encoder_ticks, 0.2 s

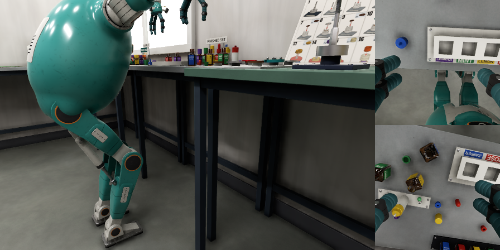R joints 152 84 -91 114 124 -99 -41, 407 -214 1068, 0 -1 -100, -25 97 -1, 90, tips 0 -57 146, 12 51 147, -12 51 147. L joints 144 72 -81 112 -57 97 -17, 414 146 1056, 0 0 -100, 0 -100 0, 90, tips 0 57 146, 12 -51 147, -12 -51 147. Torso joints 371. Base. Camera -270 -1100 883, 56 78 -28, 81 -58 -2
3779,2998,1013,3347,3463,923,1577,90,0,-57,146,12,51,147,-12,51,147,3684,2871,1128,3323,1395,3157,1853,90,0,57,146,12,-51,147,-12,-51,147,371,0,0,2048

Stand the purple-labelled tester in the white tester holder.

3751,3034,1008,3409,3439,956,1530,75,0,-50,146,12,40,147,-12,40,147,3653,2843,1097,3266,1349,3134,1803,73,0,50,146,12,-39,147,-12,-39,147,371,0,0,2048
